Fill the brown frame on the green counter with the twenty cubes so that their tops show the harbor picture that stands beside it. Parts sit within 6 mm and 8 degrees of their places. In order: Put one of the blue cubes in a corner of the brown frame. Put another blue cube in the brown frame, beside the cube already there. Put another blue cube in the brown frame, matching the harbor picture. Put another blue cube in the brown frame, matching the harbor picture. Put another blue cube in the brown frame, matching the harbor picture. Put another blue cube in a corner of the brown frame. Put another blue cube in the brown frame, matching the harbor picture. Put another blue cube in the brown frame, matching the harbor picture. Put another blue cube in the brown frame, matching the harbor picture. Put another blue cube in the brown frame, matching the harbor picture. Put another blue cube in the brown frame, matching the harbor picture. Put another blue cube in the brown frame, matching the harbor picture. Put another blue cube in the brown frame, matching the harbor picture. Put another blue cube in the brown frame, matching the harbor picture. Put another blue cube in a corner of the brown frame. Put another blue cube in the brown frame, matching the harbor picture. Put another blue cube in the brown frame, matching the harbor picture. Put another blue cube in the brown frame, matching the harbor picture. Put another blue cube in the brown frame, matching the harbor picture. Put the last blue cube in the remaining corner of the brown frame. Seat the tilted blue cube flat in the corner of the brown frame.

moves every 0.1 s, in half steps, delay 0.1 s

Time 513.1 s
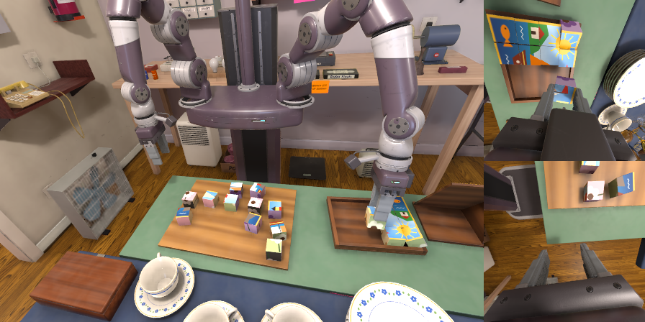C537 R422621422502600498490499401060e431498443 L579629354495598481481480404038e567516400

R483500508 L506508497499494499500
R496500504501500501500
hold
hold
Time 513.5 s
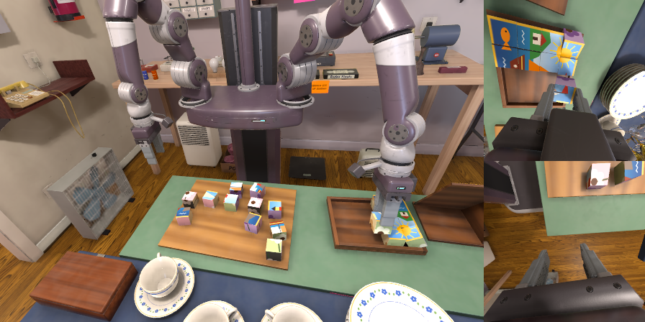C537 R419621423500600499490499401060e430498443 L580631353497598480485480403038e568517399

L500518503
L500536503
L500544500
L500538500
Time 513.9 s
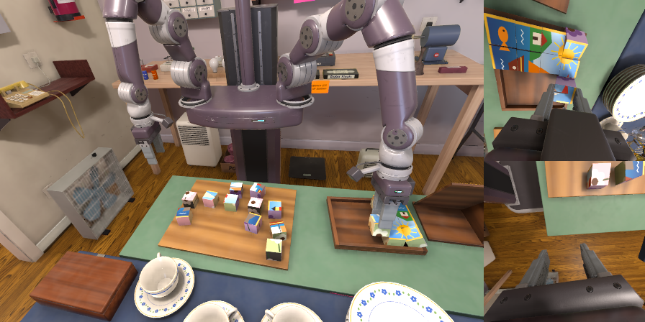C537 R419621423499600499490499400060e430498443 L580635353497598480485480403038e569520397

L503528500
L506516497
L504508499
L500504500
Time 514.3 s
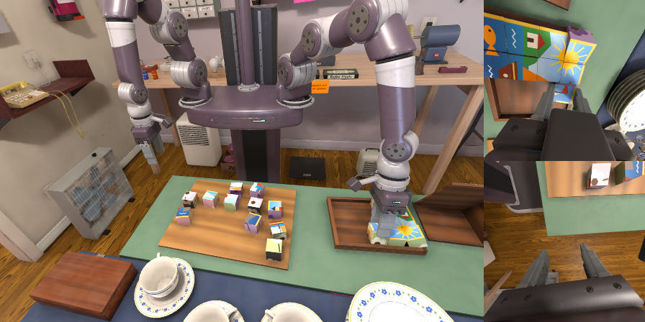C537 R419621423499600499490499400060e430498443 L581642352496598480485480403038e570525394

hold
hold
L500500503499500501522
hold
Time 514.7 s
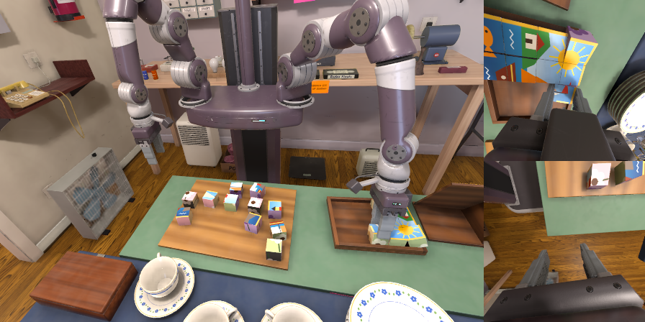C537 R419621423499600499490499400060e430498443 L581643352497598480485480403038e570526394

L500498503500500500500
hold
L499494501
L499476501
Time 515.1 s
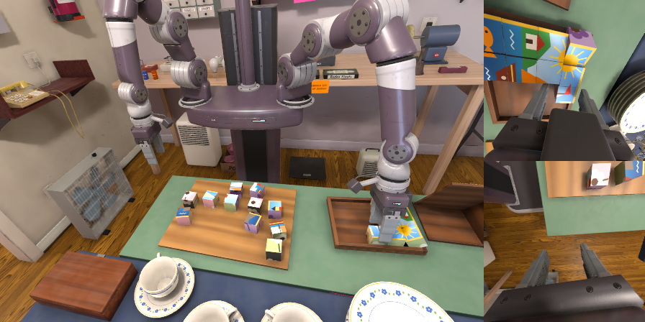C537 R419621423499600500490499401060e430498443 L581643352496598480485479403060e570526394

L497458503500502500500
L486456511503514497500
L471468519504528493500
L457482525507542490500
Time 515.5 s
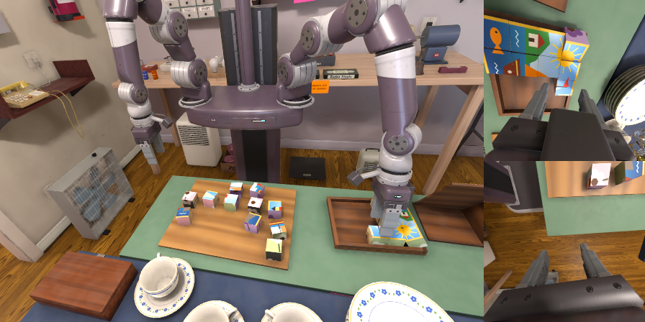C537 R419621423499600500490499401060e430498443 L580637353496598481481480404060e569521397

L447490532510550490500
L439496537513556490500
L436498540513560490500
L434498541513562493500
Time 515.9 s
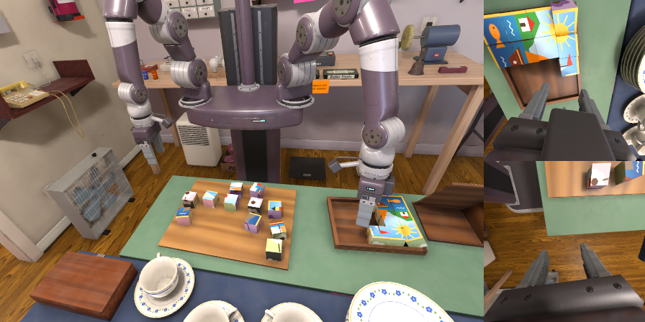C537 R419621423499600500490499401060e430498443 L570634359498599488448489415060e561516398

L434498541513562493500
L433500540511562495500
L434500538510562496500
L433498537507562499500
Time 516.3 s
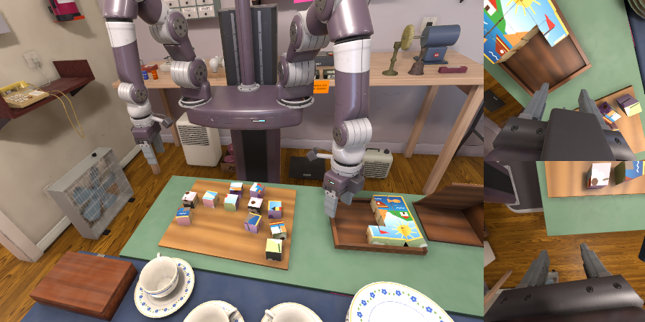C537 R419621423499600500490499401060e430498443 L556634367500600497416499447060e551514398

L431498538503564500500
L431498538501564501500
L433498537500562503500
L433498537500562503500
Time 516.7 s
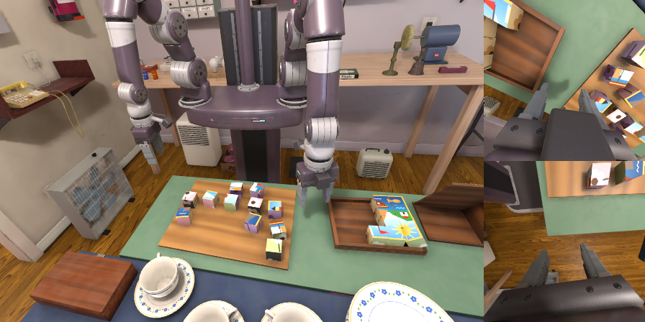C537 R418621423499600500490499401060e430498443 L541634375501600500400501490060e541512400

L433500537501564501500
L433500537500564500500
L433500537499562501500
L431498538501564501500
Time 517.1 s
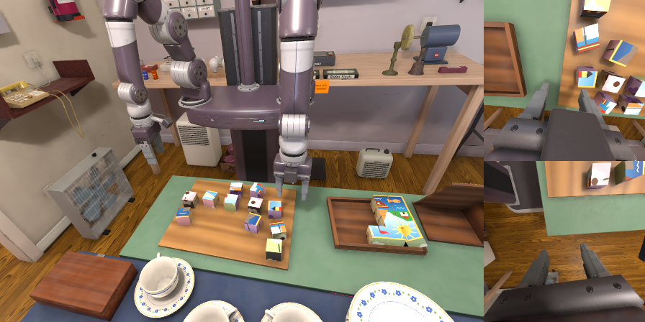C537 R418621423499600500490499401060e430498443 L527634382501600500407501536060e531511403

L431498536501564501488
L431498536501562501500
L431500538500562503500e449500519
Re503502506 L431500538500562503500e446498519
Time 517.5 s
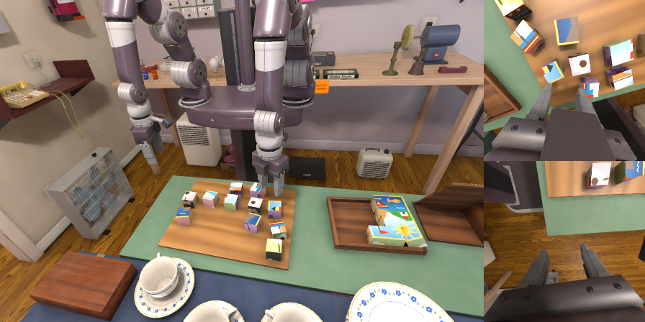C537 R418621423499600500490499401060e430498443 L513634390501600500433501574048e520510407

L433500537501564501500
L433500537501564501500
L434498536500562503500
L440502533499554501500
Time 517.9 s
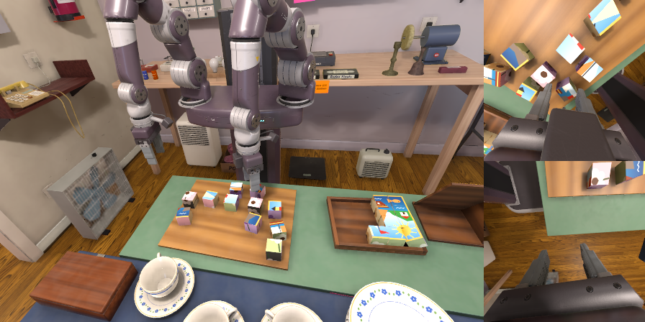C537 R418621423499600500490500401060e431498444 L499634397501600500474500597048e509510412

L447506529500548500500
L461514521501536501500
R501498501 L477520511500524503500
L491516506500512503500
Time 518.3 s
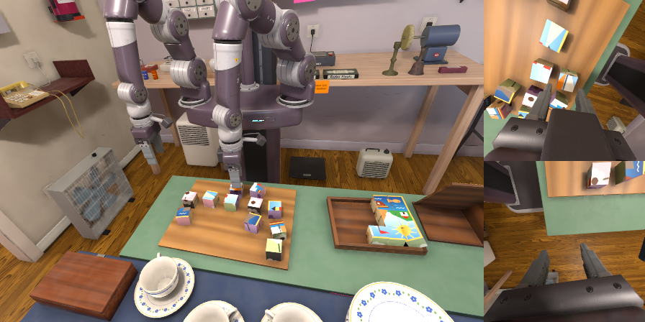C537 R418621423500600500490499400060e431498444 L488636403501600500509500600048e501512417

hold
hold
hold
L501498501500500500500
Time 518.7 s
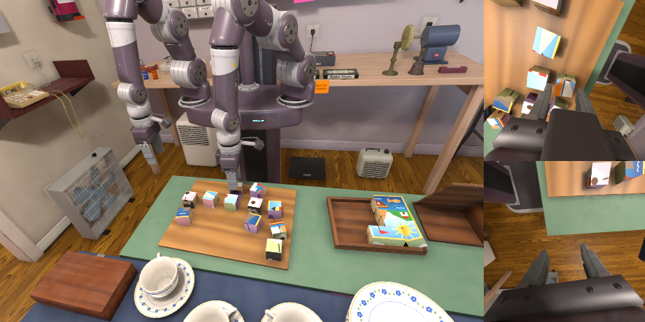C537 R418621423500600499490499401060e431498444 L486638404500600500515500599048e500514416

L501500501
L501508501
L504516501
L504524501
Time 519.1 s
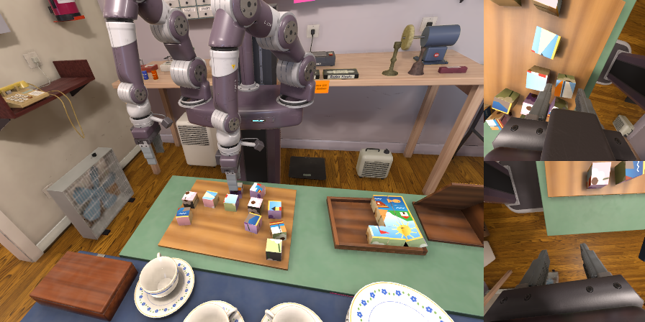C537 R418621423500600499490499401060e431498444 L486639404500600500515500599048e499514416

L501526501
L501516501
hold
hold
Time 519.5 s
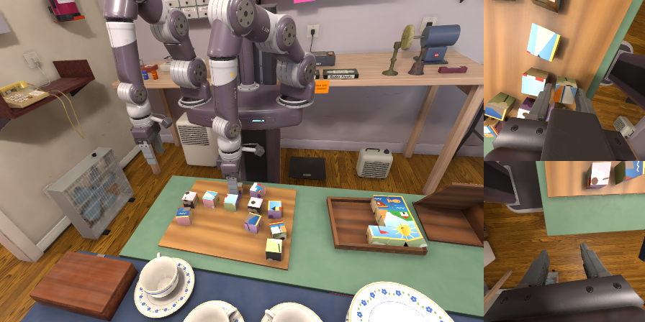C537 R418621423500600499490499401060e431498444 L486644403500600500515500599048e497518414

L501498501500500500460
L501500501500500500460
L501500501500500500462
hold
hold
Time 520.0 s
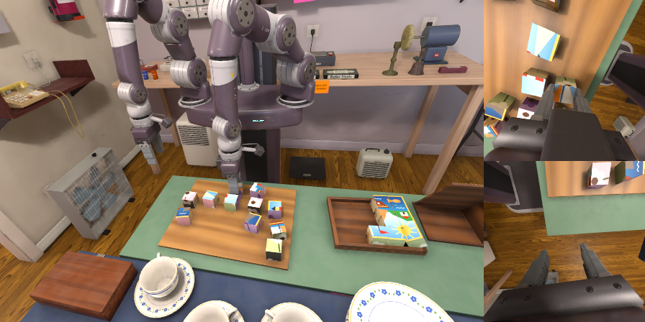C537 R418621423500600499490499401060e431498444 L486644404500600500515500599038e497518414

hold
L501478501
L503456500500498500500
L510438496500494500500
L526434492500488500500
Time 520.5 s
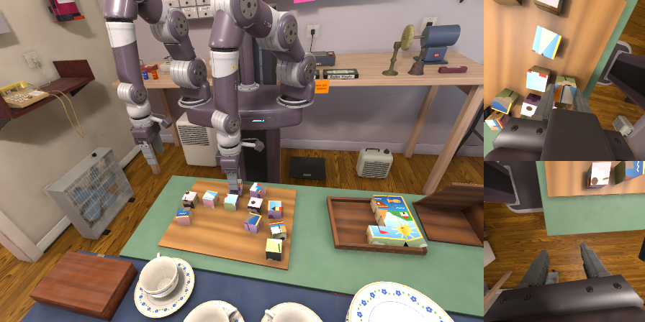C537 R418621423500600500490499401060e431498444 L487638403500600500514500599038e499515416

L548448478500476500500
L573468469500464500500
L591484459500456500500
L601494455499452499500
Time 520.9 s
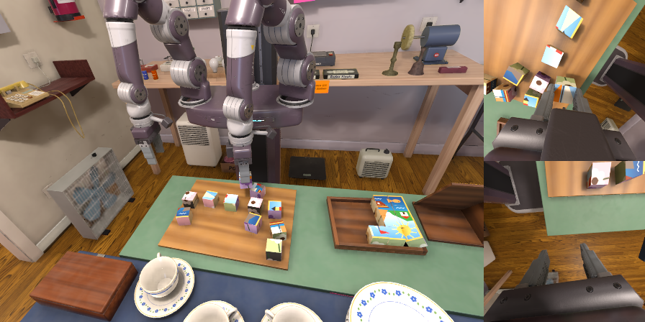C537 R418621423500600499490499401060e431498444 L500628397499600500490500599038e514505415

L604498452500450497500
L604500452500450497500
L607500452499450499500
L605500454499450499500
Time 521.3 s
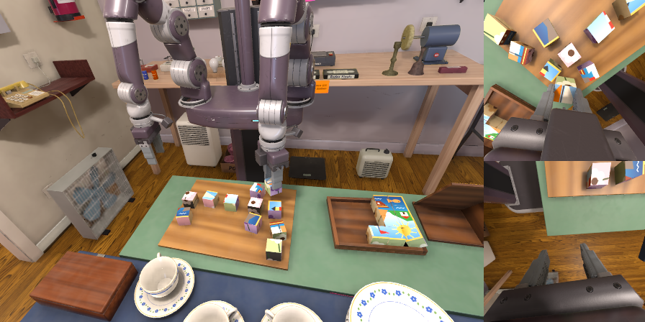C537 R418621423500600499490499401060e431498444 L519628388499600500459499591038e525505410

L604500455500450497500
L605500454500450497500
L606500451499448496500
L606500451499448496500
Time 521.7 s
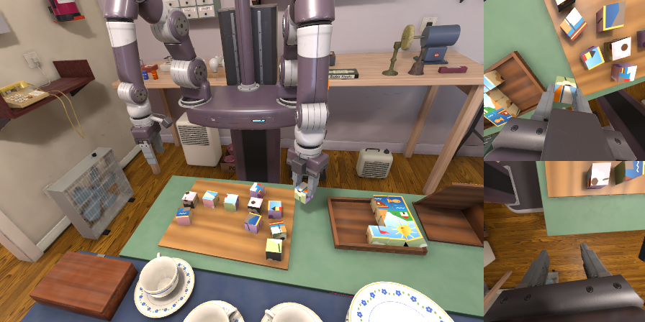C537 R418621423500600499490499401060e431498444 L540628379499600500430499571038e540506405

L605500454496450487500
L607500455495452480500
L600500456492456477500
L590500461490460479500
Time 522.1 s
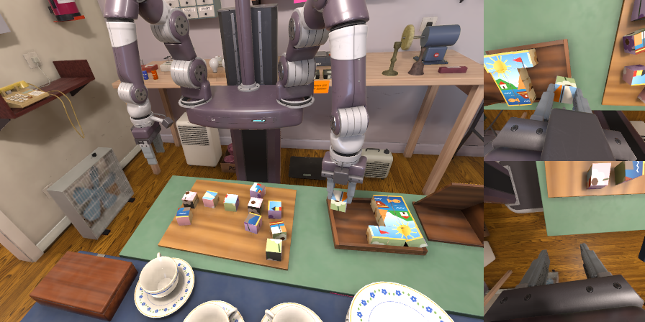C537 R418621423500600499490499401060e431498444 L562628369508600499410507542038e551509402

L576500466490464481500
L566502473493470484500
L546510481495480489500
L530516488494486491500
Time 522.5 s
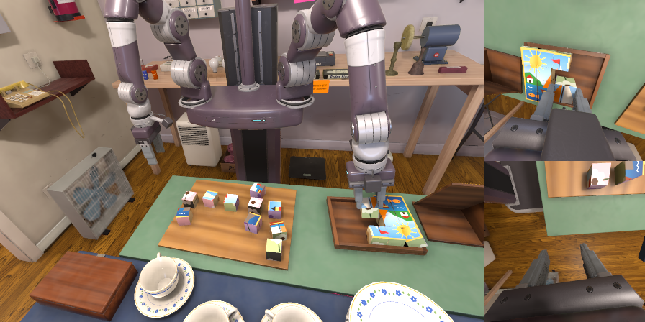C537 R419621423499600499490499400060e431498444 L577629362520598498404520520038e556513399

L514512495
L504504499
hold
hold
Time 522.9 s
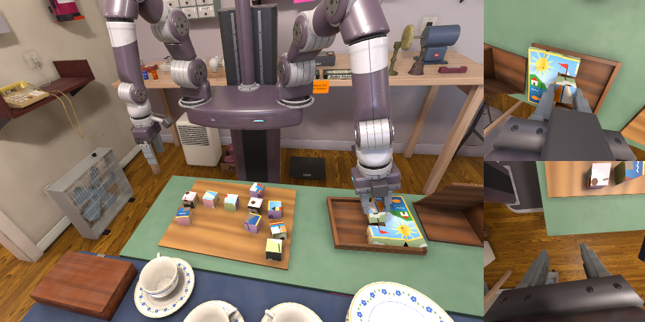C537 R419621423499600499490499400060e431498444 L580631361523597497404523515038e558516398

L499518501
L499538501
L499544501
L500538500500500500500
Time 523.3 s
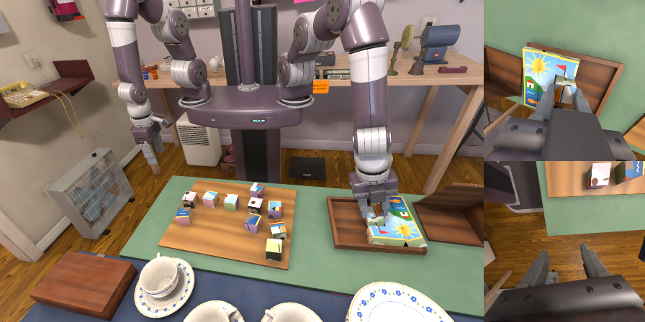C537 R418621423499600499490499401060e431498444 L579637361523597497404523515038e558519395

L504528499
L507518496
L503510497
hold
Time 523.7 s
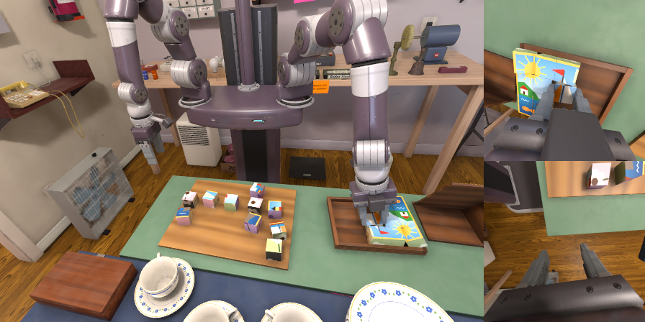C537 R419621423499600499490499401060e431498444 L580643360522597497404523515038e559525392

L499500501
hold
hold
L499500501500500500522
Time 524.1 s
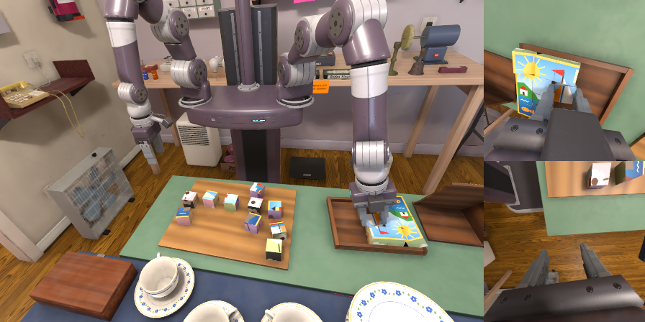C537 R418621423499600500490499400060e431498444 L580643360523597497404523515038e559525392

hold
hold
hold
L500486503
